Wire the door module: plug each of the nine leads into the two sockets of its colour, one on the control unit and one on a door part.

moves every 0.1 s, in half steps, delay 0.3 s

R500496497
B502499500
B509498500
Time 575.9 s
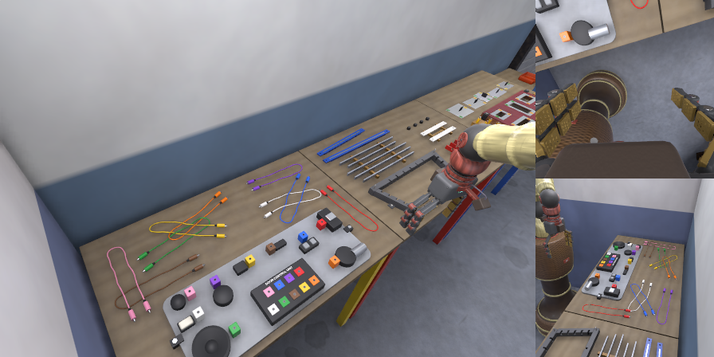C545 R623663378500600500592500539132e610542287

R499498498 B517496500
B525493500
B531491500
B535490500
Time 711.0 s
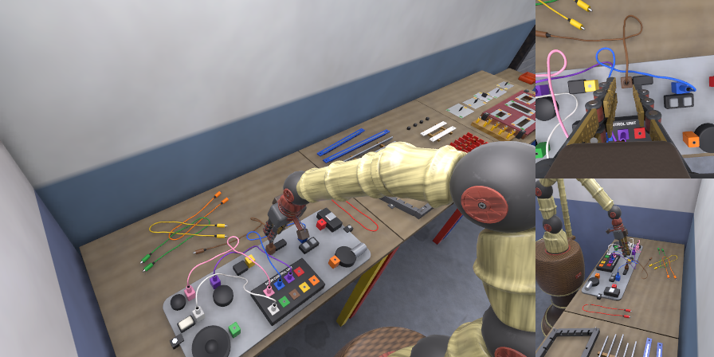C545 R520694389485596522585501552028e580561312

R413490509477588510500
R415494508479588509500
R415502508479588506500
R415516511481588505500
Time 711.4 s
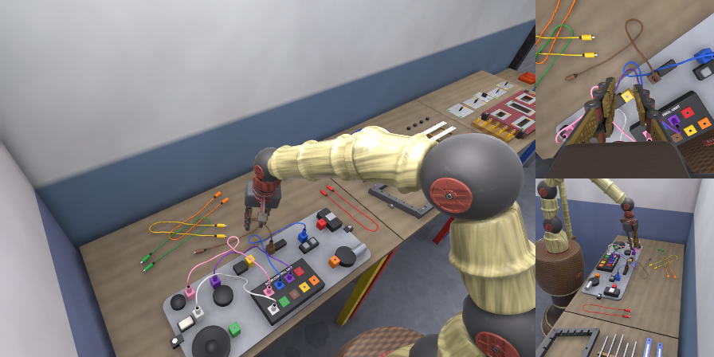C545 R502688392489599513599511496028e572562316

R417540511481586502500
R423562509483578501500
R439584507488562501500
R458592505491546502500
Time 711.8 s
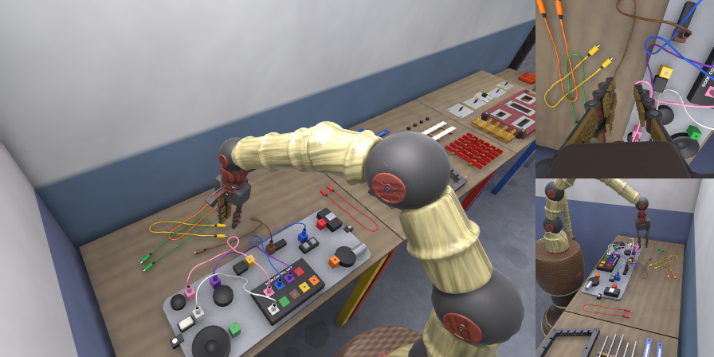C545 R483690394492600504575508435028e558569326

R480578500496528501500
R493554501500512503500
R500526500
hold
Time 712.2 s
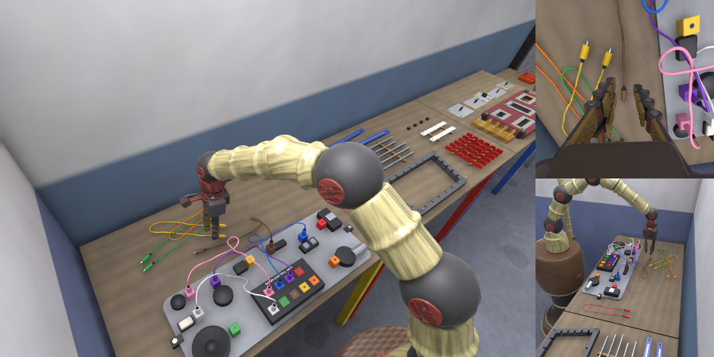C545 R470709395495600497541500409028e544582336

hold
R504496499500500500500
hold
R502498499
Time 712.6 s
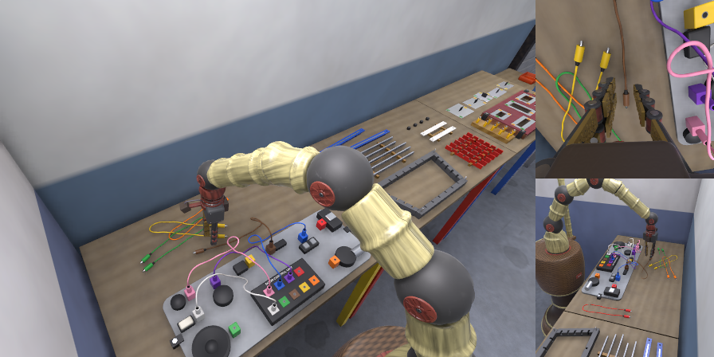C545 R470714395493600498539501408028e541586339

R496504495
R489512493
R479522489500502500500
R470532485
R470536485500502500500
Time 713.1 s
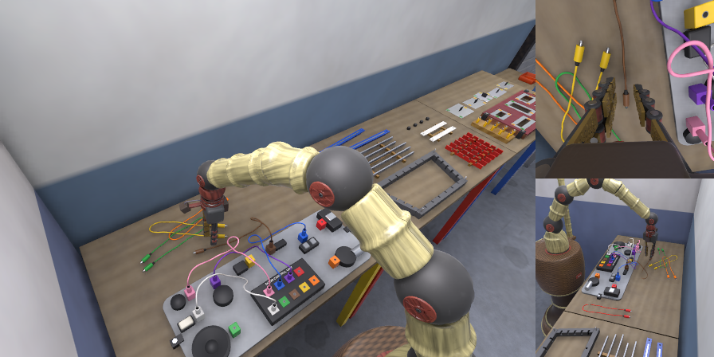C545 R469715395493600498539500408028e541587339

R477534487
R488528494
R498522497
R503514498
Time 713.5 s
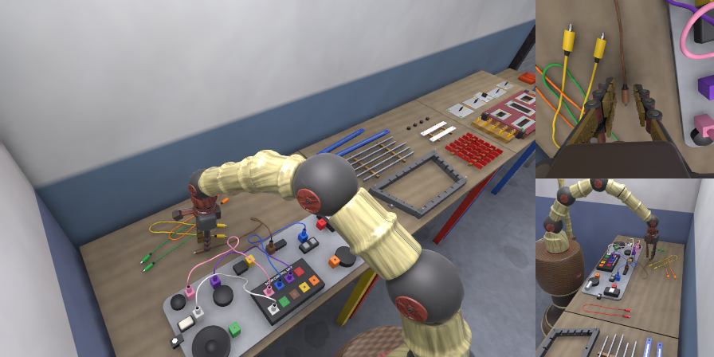C545 R463722392494600497537500407028e535592339

R502508499
R502502499
hold
hold
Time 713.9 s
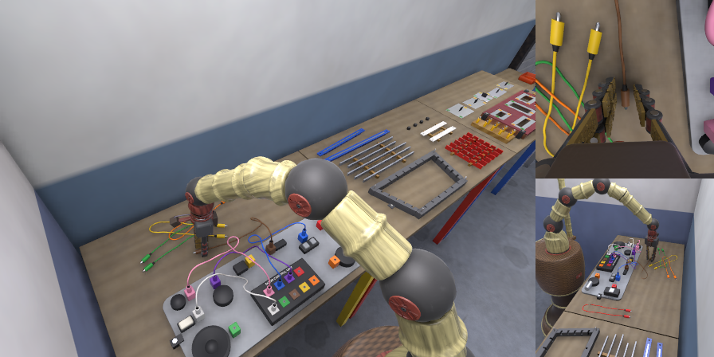C545 R462728392494600498537500407027e533595340

R502502499498500501485
hold
hold
R502502496500500500500
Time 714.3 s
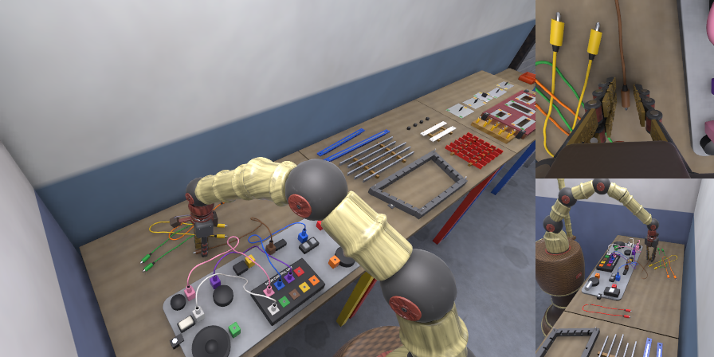C545 R462728392494600498537500407027e533595340

hold
hold
hold
hold
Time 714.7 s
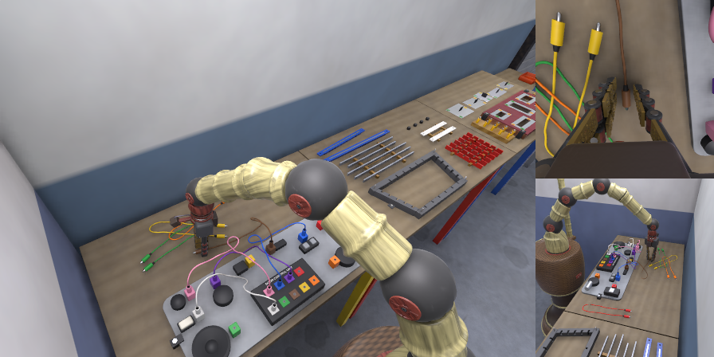C545 R461728392494600498537501407027e533595340

R505500496497500500497
hold
R505500496498500501496
R505500496498500501509
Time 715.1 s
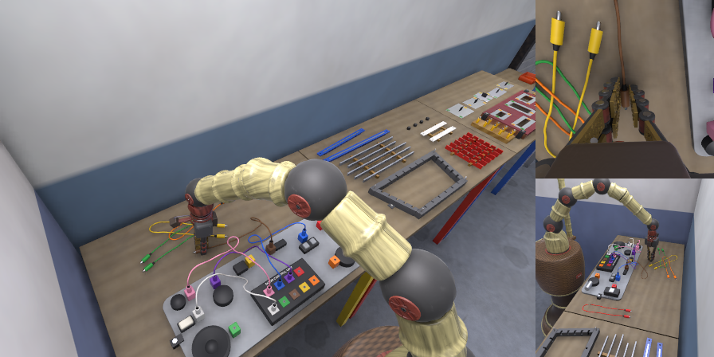C545 R461728392494600499537501407013e533595340

hold
hold
hold
hold
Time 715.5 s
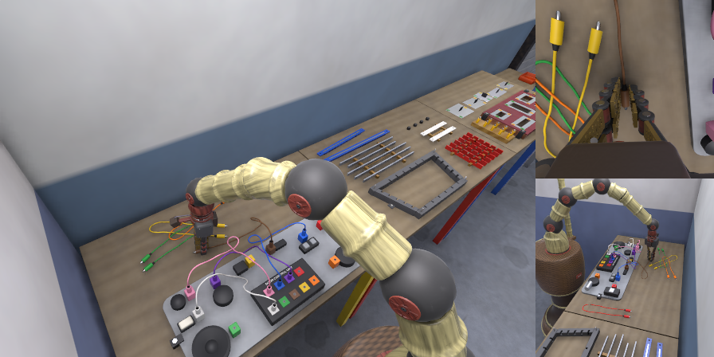C545 R461728392493600498537500407013e533595340

hold
hold
R505484496500500500500
R505466496500496500500
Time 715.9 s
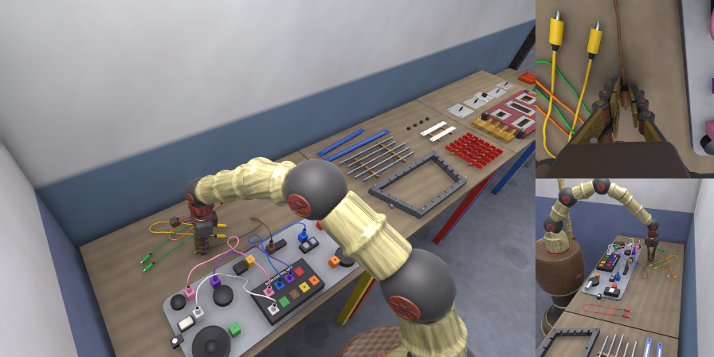C545 R461728392494600498537500407013e533595340

R505432496504482502500
R509408493507464502500
R514406489512442503500
R517426486517426502500
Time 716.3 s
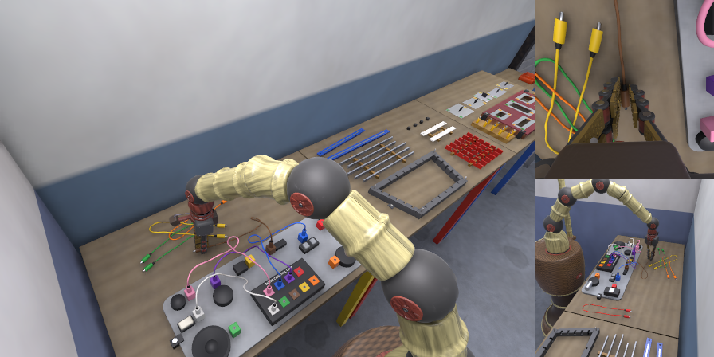C545 R462722391493600498542501409013e535591338

R516454485520418500500
R515474486520414497500
R515488486522412496500
R516498485521412494500
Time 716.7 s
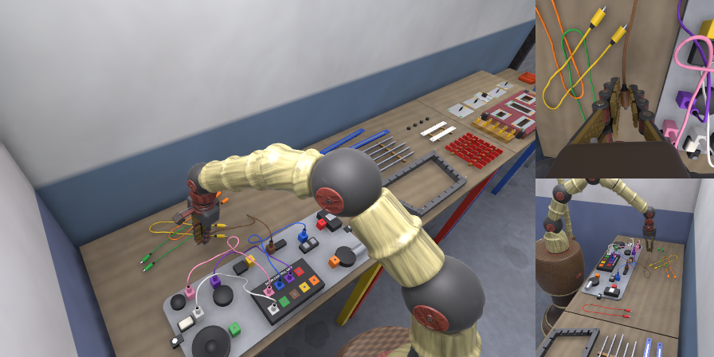C545 R464707389490599505576511436013e541582332

R519508485522414493500
R519518485524416492500
R516542485523420490500
R513560487520430490500
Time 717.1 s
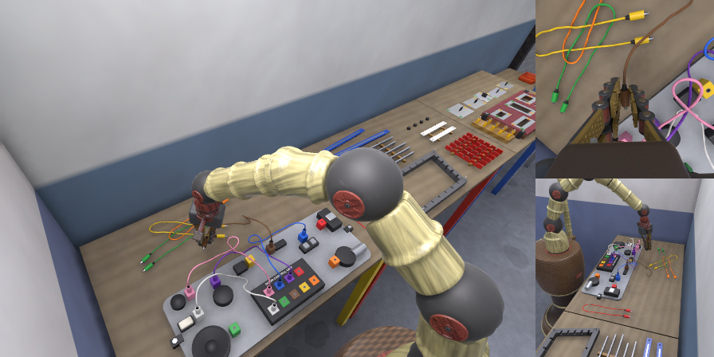C545 R467706386487598514599513499013e546577326

R511564491514452492500
R506548495508474497500
R505522496504490499500
R503502498
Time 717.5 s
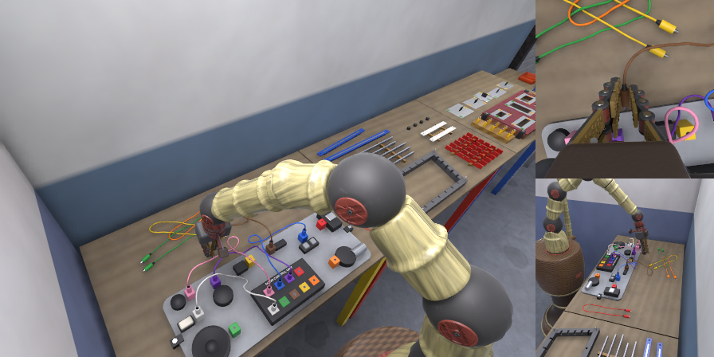C545 R470718383485596521583501555013e545579325

hold
hold
hold
hold
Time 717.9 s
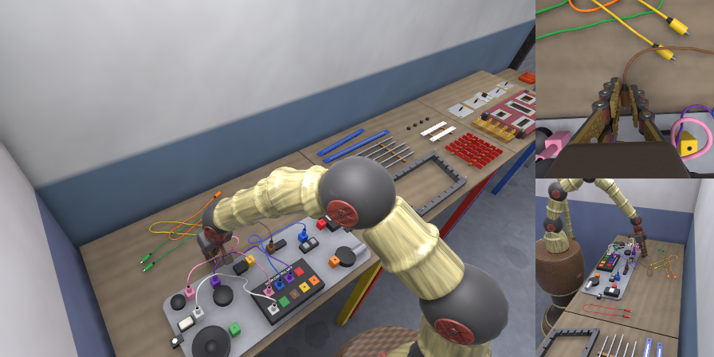C545 R470721383484596523581500559013e544580325

R503494500
hold
hold
hold
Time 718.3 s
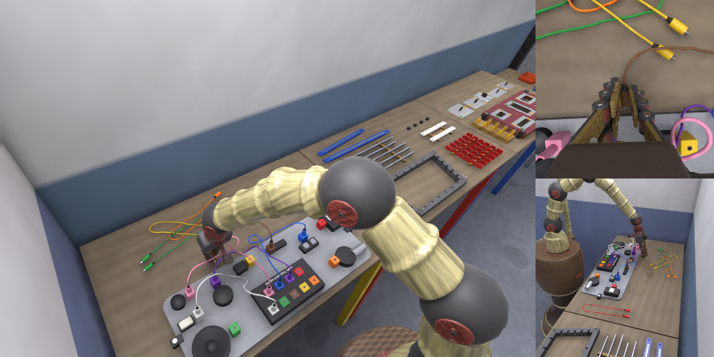C545 R470721383484596522581500559013e544580325

R503500498
R505506493
R507512489500498500500
R509516488
R509512488
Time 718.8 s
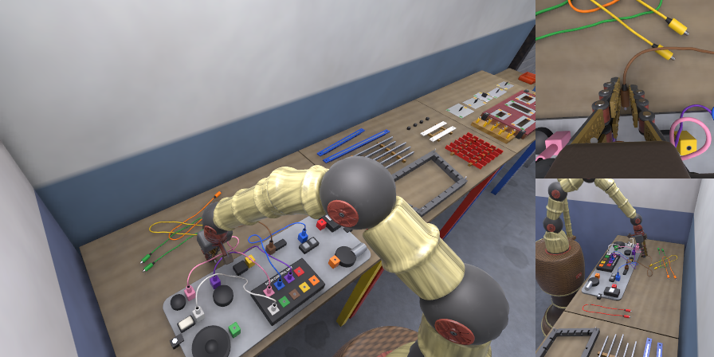C545 R470721383484596522581500559013e544580325

R510506487
R510496487
R511490489
R511488489
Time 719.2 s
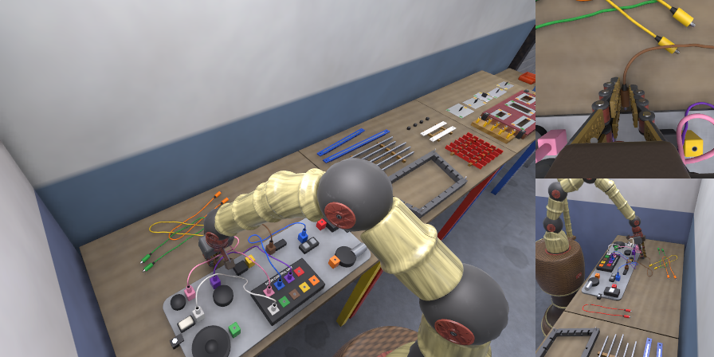C545 R472725381484596522580500559013e543581325

R512488486
R512488486
R512488486
R512492486
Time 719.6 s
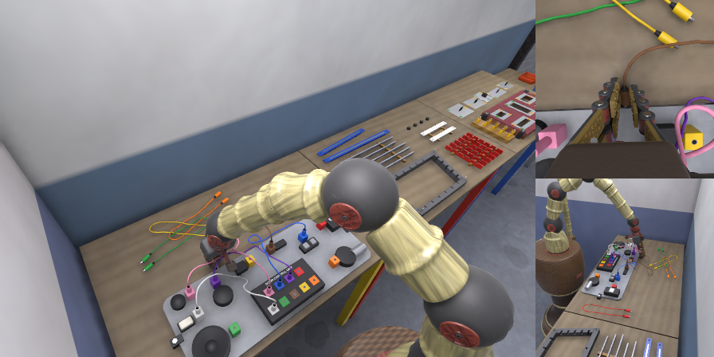C545 R473724379484596523581500559014e545580324

R510494487
R510494490
R505494493498500501490
R498492504
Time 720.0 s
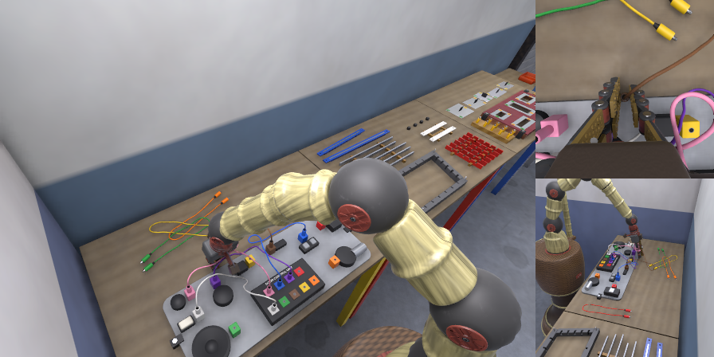C545 R475722376484596522581500559014e547578322

R489488519
R476478534
R470464543
R476434537
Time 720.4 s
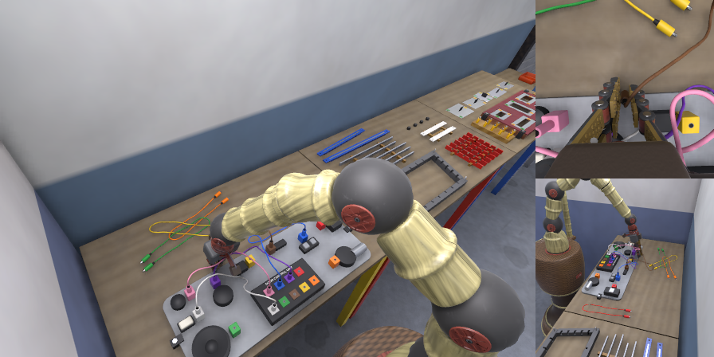C545 R476722376483596522580500559014e547577321

R492406522
R514388499
R538388480
R566406464499500498500
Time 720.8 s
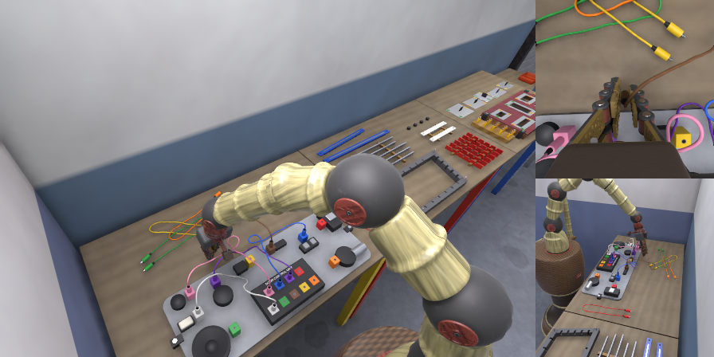C545 R470715384484596521580500559013e547577324

R587426452496500495500
R602450443
R612468438496500495500
R616486434493500495500
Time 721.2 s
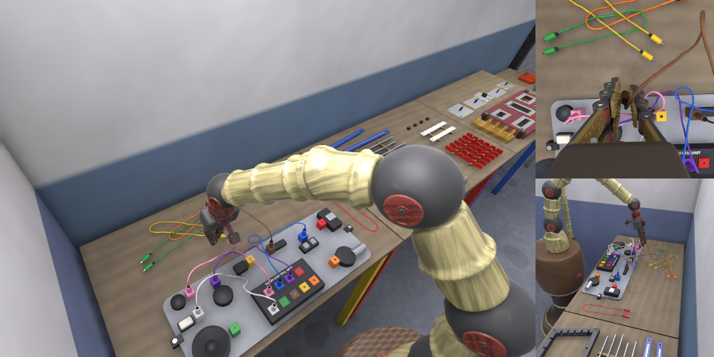C545 R477692381483596522580501559012e560566315

R616496434493500495500
R617504436495500494500
R619508435
R616518434495502497500
